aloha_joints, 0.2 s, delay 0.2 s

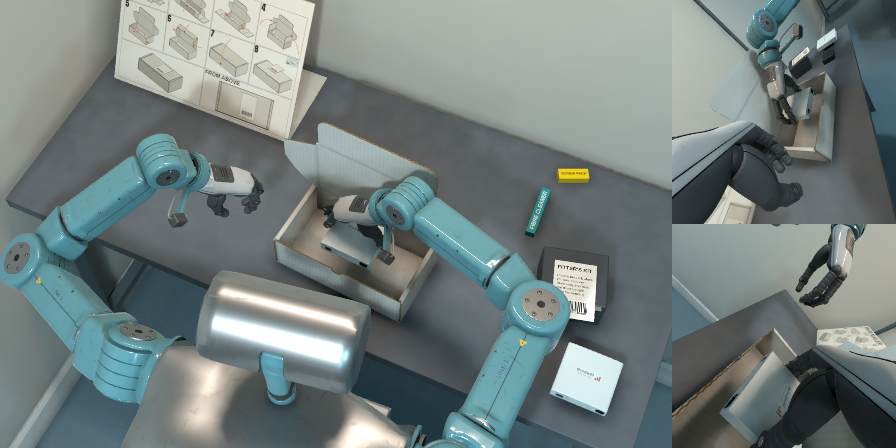R joints 95 14 -88 83 87 -53 -17, 542 65 901, 13 -2 -99, 14 99 0, 96, tips 15 -13 123, 22 106 124, 4 102 125. L joints 55 63 -25 121 82 -81 -6, 473 269 970, 7 6 -100, -64 77 0, 26, tips 15 -26 124, 21 -67 125, 4 -67 125. Torso joints 230. Base. Camera -331 -269 2454, 48 21 -85, 37 -93 -1
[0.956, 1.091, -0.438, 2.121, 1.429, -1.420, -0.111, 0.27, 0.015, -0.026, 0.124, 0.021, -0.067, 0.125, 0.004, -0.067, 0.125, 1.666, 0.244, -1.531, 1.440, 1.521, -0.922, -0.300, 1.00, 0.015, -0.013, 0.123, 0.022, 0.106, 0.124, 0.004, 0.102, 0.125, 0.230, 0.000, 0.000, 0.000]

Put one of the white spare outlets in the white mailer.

[0.953, 1.092, -0.437, 2.121, 1.429, -1.417, -0.112, 0.27, 0.015, -0.026, 0.124, 0.021, -0.067, 0.125, 0.004, -0.067, 0.125, 1.536, 0.226, -1.595, 1.379, 1.432, -0.799, -0.343, 0.91, 0.017, 0.005, 0.126, 0.021, 0.096, 0.127, 0.004, 0.102, 0.125, 0.231, 0.000, 0.000, 0.000]
